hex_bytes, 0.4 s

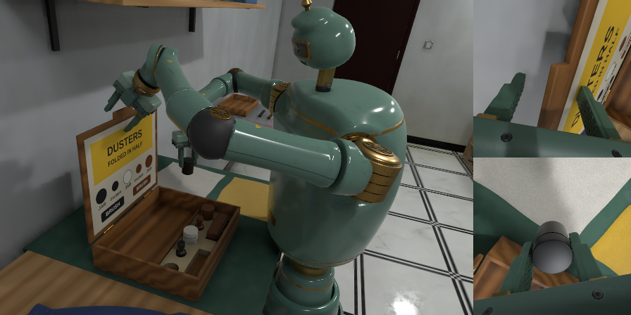R -122 553 1082, -1 100 -1, 86 1 51, 41. L -282 317 849, -59 78 20, 74 63 -25, 63. Base. Camera 688, 4 43 90, 100 -10 0

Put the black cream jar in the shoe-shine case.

7719307CE7FF80B817FD87FE70F95C8C67FA8006D0800800800
